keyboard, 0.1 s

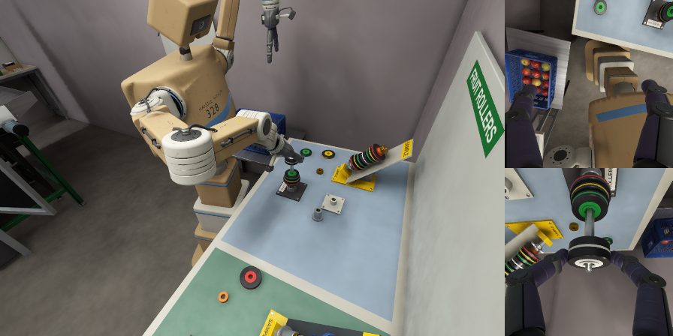R 84 531 664, 39 78 49, -78 0 63, 46, tips 0 -31 146, 0 31 147. L 55 256 992, 0 100 0, -25 0 -97, 126, tips 0 75 146, 0 -74 147. Base. Camera 704, -7 65 76, 99 11 0

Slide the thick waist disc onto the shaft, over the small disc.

R> f14 x15
